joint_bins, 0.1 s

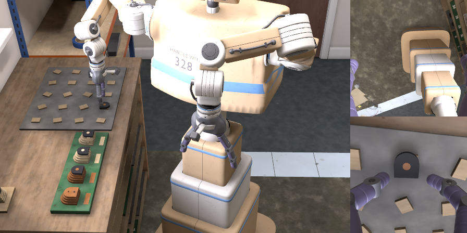R joints 87 135 -123 135 -61 -22 55, 10 -488 861, 1 0 -100, 89 46 0, 47, tips 0 -32 146, 0 31 147. L joints 131 11 -119 88 -72 40 -107, 411 162 1123, 0 0 -100, 0 -100 0, 126, tips 0 75 146, 0 -74 147. Torso joints 551. Base. Camera 1316 557 2022, -69 -38 -61, -46 89 -3

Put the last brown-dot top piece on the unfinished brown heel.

128 129 127 127 129 127 126 95 128 128 128 128 128 128 128 128 128 128 128 128 128 255 128 128 128 128 128 128 128 128 128 128
